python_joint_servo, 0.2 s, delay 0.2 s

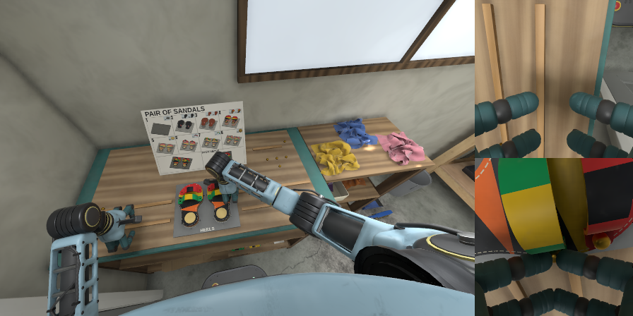R joints 32 3 -53 71 20 -100 60, 436 -52 892, -4 -20 -98, 98 -22 0, 2, tips 19 -9 108, 19 10 109, -19 5 107, -19 -5 107. L joints -19 10 13 129 15 -101 -3, 342 316 963, 17 0 -98, -98 0 -17, 22, tips 19 19 109, 19 -19 108, -19 -19 109, -19 19 109. Torso joints 872. Base. Head -10 53. Camera 126 -12 1564, 59 -11 -80, -18 -98 0
right.servo_j([0.554, 0.044, -0.923, 1.238, 0.352, -1.737, 1.040])
right.gripper.move(0.002)
right.move_thumb(0.019, -0.009, 0.108)
right.move_index(0.019, 0.010, 0.109)
right.move_middle(-0.019, 0.005, 0.107)
right.move_ring(-0.019, -0.005, 0.107)
left.servo_j([-0.334, 0.179, 0.221, 2.243, 0.269, -1.760, -0.055])
left.gripper.move(0.022)
left.move_thumb(0.019, 0.019, 0.109)
left.move_index(0.019, -0.019, 0.108)
left.move_middle(-0.019, -0.019, 0.109)
left.move_ring(-0.019, 0.019, 0.109)
torso.move(0.872)
base.move(0.000, 0.000, 0.000)
head.move(-0.180, 0.926)

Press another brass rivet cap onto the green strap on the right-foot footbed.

right.servo_j([0.556, 0.044, -0.922, 1.241, 0.353, -1.743, 1.040])
right.gripper.move(0.000)
right.move_thumb(0.019, 0.005, 0.096)
right.move_index(0.019, -0.012, 0.088)
right.move_middle(-0.019, -0.013, 0.090)
right.move_ring(-0.019, 0.013, 0.089)
left.servo_j([-0.336, 0.179, 0.221, 2.243, 0.269, -1.758, -0.055])
left.move_middle(-0.019, -0.018, 0.109)
base.move(0.000, 0.000, -0.001)
head.move(-0.179, 0.926)
